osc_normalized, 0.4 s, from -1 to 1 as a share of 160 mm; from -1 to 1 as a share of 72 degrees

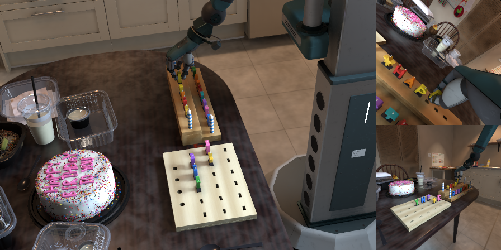R 64 555 107, 2 3 -100, 0 100 3, 0, tips 15 36 125, 16 58 126, 7 44 72. Base. Camera -1293 704 1016, 77 -9 -63, -17 -98 -6

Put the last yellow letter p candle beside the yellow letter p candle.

[0.004, 0.002, -0.008, 0.000, 0.000, 0.000, 1.00, 0.000, 0.000, 0.000, 0.000, 0.000, 0.000, 0.000, 0.000, 0.000, 0.000, 0.000, 0.000]
